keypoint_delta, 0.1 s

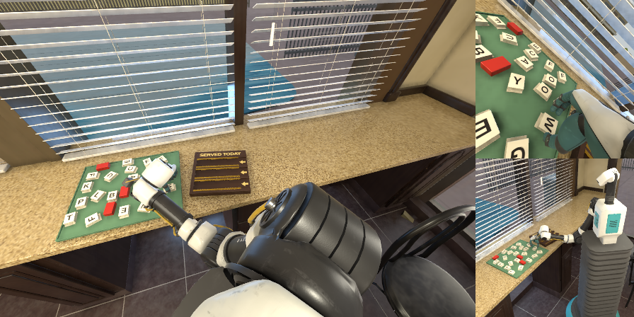R -297 638 459, 0 100 0, -36 0 93, 42, tips 15 18 124, 24 76 125, 6 76 125, -10 40 66, -22 39 60. Base. Head -56 46. Camera 677, 0 72 69, 100 0 0

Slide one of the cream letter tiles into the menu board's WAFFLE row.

R500506500501500496498499505t500500500i500500500m500500500r500500499l500500499 B500500500 E501500
